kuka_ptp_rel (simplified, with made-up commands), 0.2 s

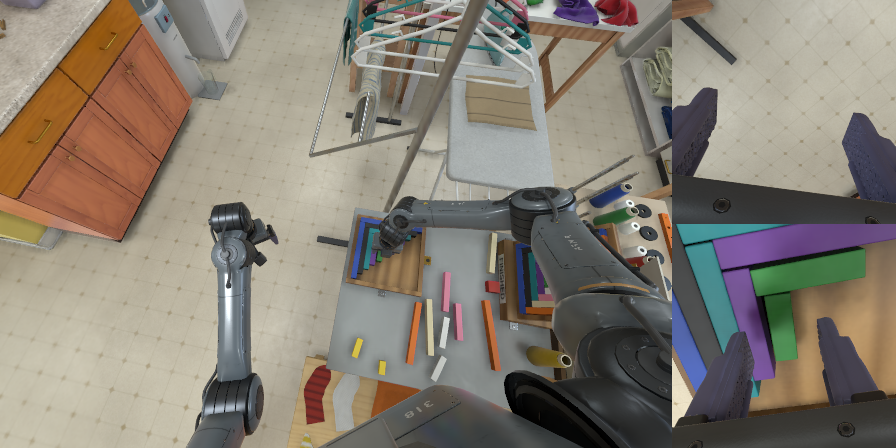R joints 45 44 -94 81 -48 -25 -27, 373 -279 947, 0 0 -100, -56 -83 0, 49. L joints 16 -5 -18 87 3 -104 16, 502 99 1129, 0 0 -100, 0 100 0, 94. Torso joints 757. Base. Camera 211 -23 1864, 33 -15 -93, -41 -91 0

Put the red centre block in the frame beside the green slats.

R: PTP_REL {A1 0.18, A2 3.26, A3 -1.44, A4 3.18, A5 1.43, A6 0.01, A7 -4.83}
R: GRIP(53.1)
